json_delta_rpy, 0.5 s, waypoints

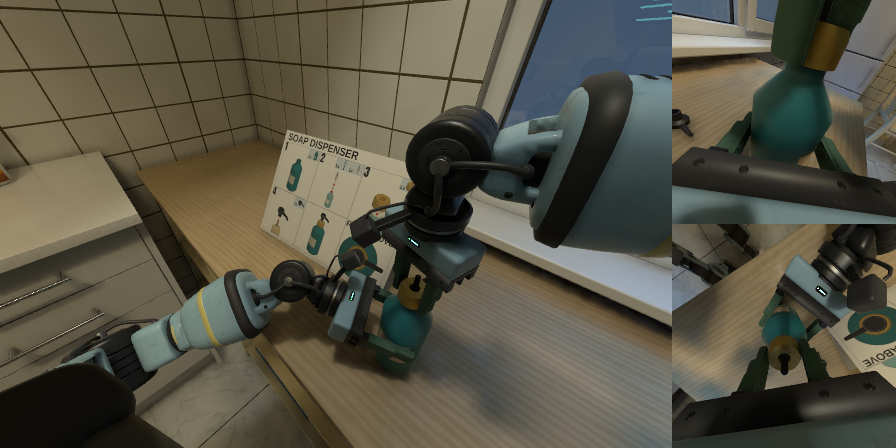R 465 25 179, 1 0 -100, 59 81 0, 41. L 467 17 82, 9 -96 -25, -100 -9 0, 75. Base. Camera 211 35 472, 74 32 -60, 40 -92 0

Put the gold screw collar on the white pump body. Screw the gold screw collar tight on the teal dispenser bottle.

{"right": {"position": {"x": 0.9, "y": 0.4, "z": -1.2}, "rotation": {"roll": 0.8, "pitch": 0.2, "yaw": -37.3}, "grip": 0.29}, "left": {"position": {"x": -0.1, "y": -0.3, "z": -0.9}, "rotation": {"roll": -0.8, "pitch": -0.2, "yaw": 0.1}, "grip": 0.61}, "base": {"forward": 0.1, "left": 0.0, "turn_left": 0.0}}
